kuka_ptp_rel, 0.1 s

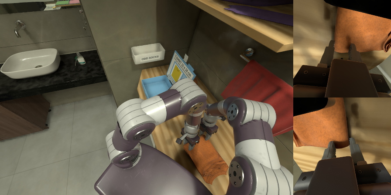R joints -19 42 29 80 -14 42 -119, 436 -99 894, -14 -22 -96, 49 83 -26, 37. L joints -31 23 48 92 43 22 -39, 323 -39 893, -12 -23 -97, -48 -84 26, 37. Torso joints 767. Base. Head 35 52. Camera 4 43 1636, 50 35 -79, 57 -82 0

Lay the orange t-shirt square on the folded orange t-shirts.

R: PTP_REL {A1 0.00, A2 0.98, A3 0.15, A4 -0.58, A5 -0.16, A6 -0.52, A7 0.21}
L: PTP_REL {A1 0.04, A2 0.80, A3 0.73, A4 -1.06, A5 0.81, A6 -0.32, A7 -0.91}
